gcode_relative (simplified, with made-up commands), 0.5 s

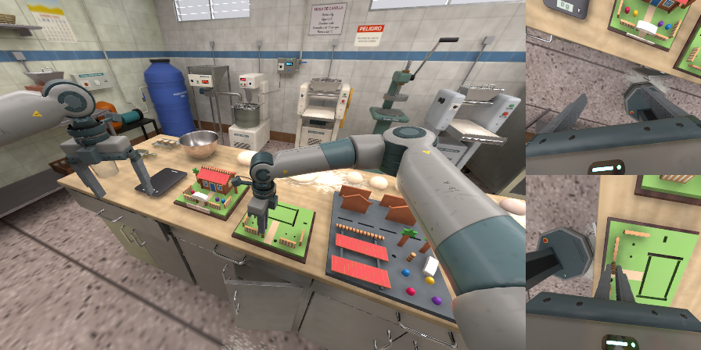R 547 -42 75, 0 0 -100, 89 -45 0, 11. L 575 366 252, 0 0 -100, 0 -100 0, 128. Base. Camera 144 -6 593, 81 -7 -58, -9 -100 0

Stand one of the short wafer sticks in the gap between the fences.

T1 G91 G1 X-0.8 Y-0.9 Z-10.9 A0.0 B0.0 C0.0 S8.2
